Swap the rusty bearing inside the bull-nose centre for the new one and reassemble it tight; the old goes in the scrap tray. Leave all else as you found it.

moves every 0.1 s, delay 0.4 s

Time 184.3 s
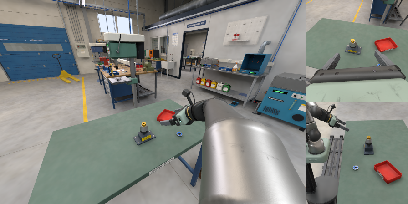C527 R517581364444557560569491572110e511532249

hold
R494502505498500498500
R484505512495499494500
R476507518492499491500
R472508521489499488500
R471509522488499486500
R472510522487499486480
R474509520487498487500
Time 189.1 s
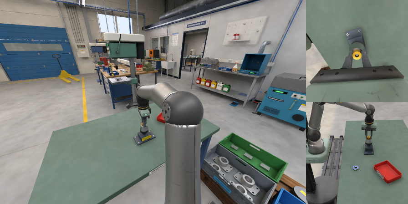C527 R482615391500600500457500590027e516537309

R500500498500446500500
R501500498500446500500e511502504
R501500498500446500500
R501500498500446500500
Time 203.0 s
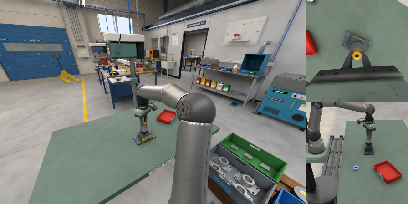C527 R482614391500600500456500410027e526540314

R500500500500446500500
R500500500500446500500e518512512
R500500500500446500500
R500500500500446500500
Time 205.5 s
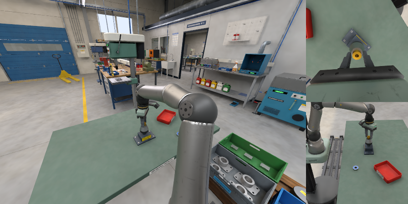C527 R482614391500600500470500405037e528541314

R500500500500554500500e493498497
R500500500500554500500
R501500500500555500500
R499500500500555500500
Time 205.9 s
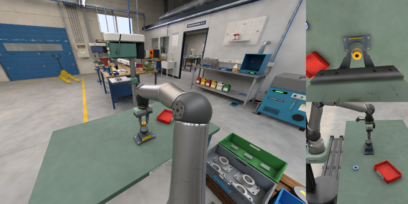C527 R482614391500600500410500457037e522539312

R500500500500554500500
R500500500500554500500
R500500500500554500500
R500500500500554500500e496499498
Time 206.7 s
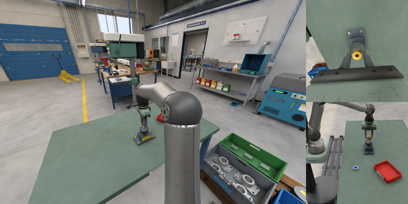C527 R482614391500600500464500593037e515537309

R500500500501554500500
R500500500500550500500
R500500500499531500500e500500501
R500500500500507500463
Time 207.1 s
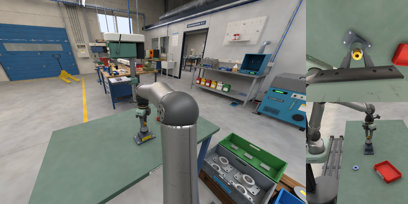C527 R482614391500600500544500590037e512537308

R501500500500479500500
R500500500500457500500
R500500500500447500500
R500500500500446500500
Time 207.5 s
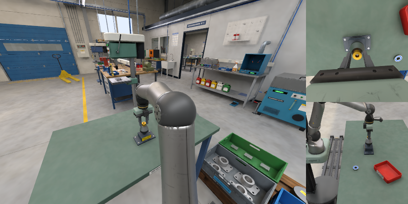C527 R482614391500600500586500551037e511537307

R500500500500446500500
R500500500500446500500e509501503
R500500500500446500500
R500500500500445500500
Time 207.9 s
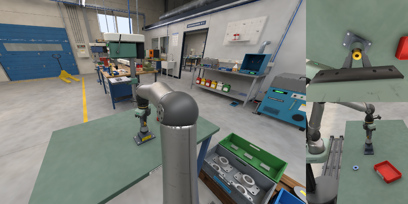C527 R482614391500600500539500592027e512537308

R500500500500445500500
R500500500500446500500
R500500500500446500500e509502504
R500500500500446500500
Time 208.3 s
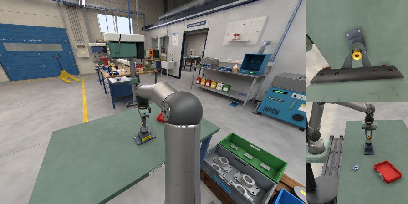C527 R482614391500600500459500591027e515537309

R500500500500446500500
R500500500500446500500
R500500500500446500500e511503505
R500500500500445500500
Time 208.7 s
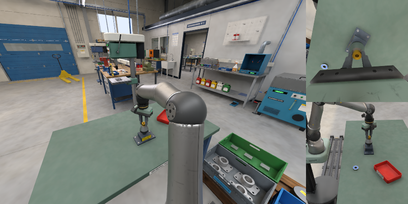C527 R482614391500600500405500532027e518538310

R500500500500446500500
R500500500500446500500
R500500500500446500500e513505507
R500500500500446500500
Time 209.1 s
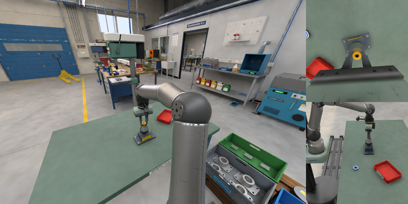C527 R482614391500600500412500452027e522539312

R500500500500445500500
R500500500500445500500
R500500500500446500500e517509510
R500500500500446500500
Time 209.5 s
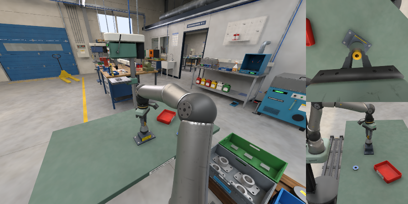C527 R482614391500600500475500403027e527540314

R500500500500446500500
R500500500500446500500
R500500500499446500500e518515514
R500500500500450500500
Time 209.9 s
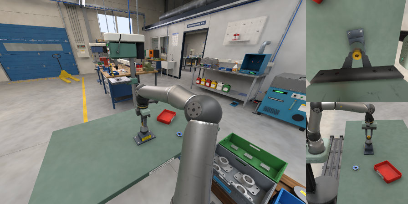C527 R482614391500600500555500416027e533543317

R500500500500469500500
R500500500500489500500
hold
hold
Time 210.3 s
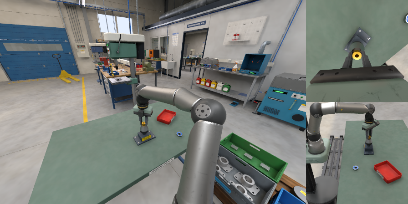C527 R482614391500600500598500482027e541549322

R500500500499523500510
R500500500500546500500
R500500500500554500500
R500500499500554500500e485489489
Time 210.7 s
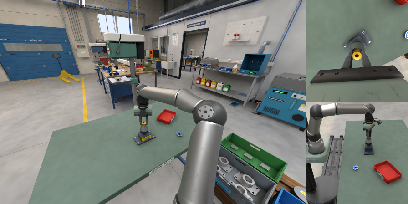C527 R482614391500600500600500501027e543551324

R500500500500554500500
R500500500500554500500
R500500500500554500500
R500500500500554500500
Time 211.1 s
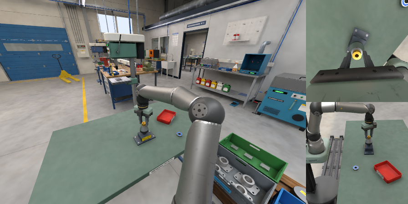C527 R482614391500600500580500440037e538546321

R500500500500554500500e487494494
R500500500500554500500
R500500500500554500500
R499500500500554500500
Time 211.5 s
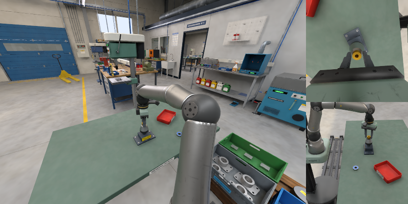C527 R482614391500600500510500401037e531542316

R500500500500554500500
R500500500500554500500e492498497
R500500500500554500500
R500500500499554500500
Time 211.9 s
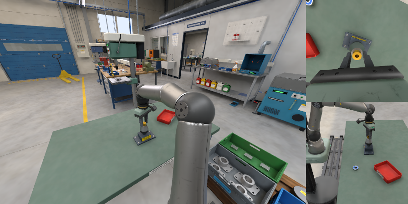C527 R482614391500600500434500425037e525539313

R500500500500554500500
R500500500500554500500
R500499500500554500500
R500500500500554500500e495499498
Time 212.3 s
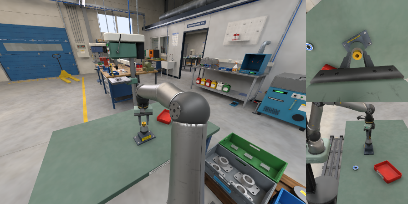C527 R482614391500600500400500497037e521538311

R500500500500554500500
R500500500500554500500
R499500500500554500500
R500500500500554500500
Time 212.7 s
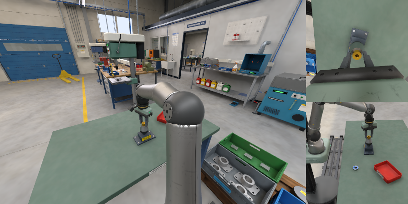C527 R482614391500600500430500571037e516537309

R501500500500554500500
R500500500500554500500e497500499
R500500500500554500500
R500500500500551500500
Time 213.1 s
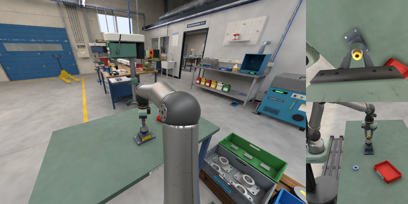C527 R482614391500600500504500600037e514537308

R499500500500532500500
R500500500500507500463
R501500500500478500500
R500500500500456500500
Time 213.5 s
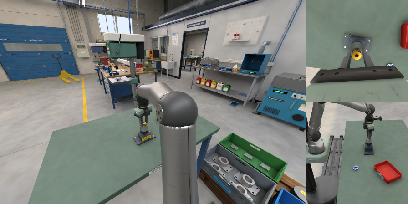C527 R482614391500600500575500566037e512537308

R500500500500448500500
R500500500500446500500
R500500500500446500500e509501503
R500500500501446500500
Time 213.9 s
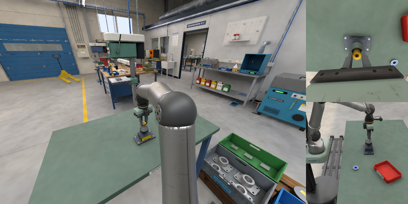C527 R482614391500600500572500569027e511537307

R500500500501446500500
R500500500500445500500
R500500500500446500500
R500500500500446500500
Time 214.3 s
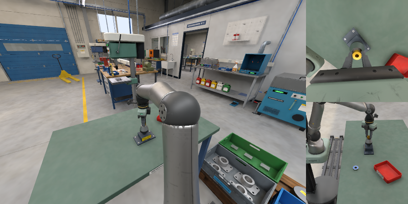C527 R482614391500600500499500600026e513537308

R500500500500446500500e510502503
R500500500500446500500
R500500500500445500500
R500500500500445500500
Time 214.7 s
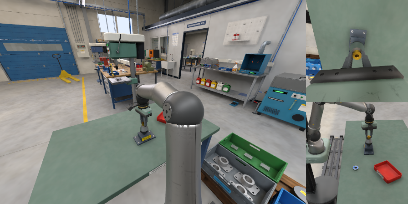C527 R482614391500600500426500567026e516537309

R500500500500446500500
R500500500500446500500e512503505
R500500500500446500500
R500500500500446501500
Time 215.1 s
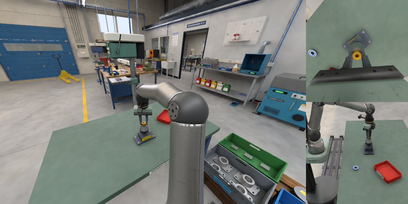C527 R482614391500600500400500491026e520538311

R500500500500446500500
R500500500500446500500e514506507
R500500500500446500500
R500500500500446500500
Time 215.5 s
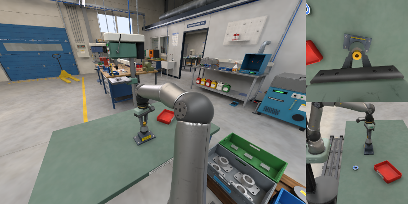C527 R482614391500600500439500421026e524539313

R500500500500446500500
R500500500500445500500e517509511
R500500500500446500500
R500500500500446500500
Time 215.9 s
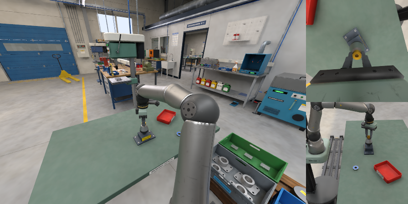C527 R482613391500600500516500401026e530541315

R500500500500446500500
R500500500500449500500e517515514
R500500500500469500500
R500500500500489500500
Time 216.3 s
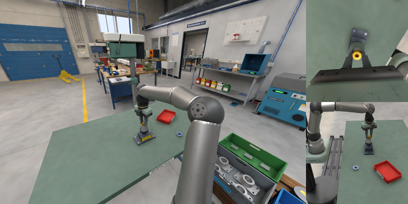C527 R482614391500600500583500445026e536545319

hold
hold
R500500500500524500511
R500500500500547500500
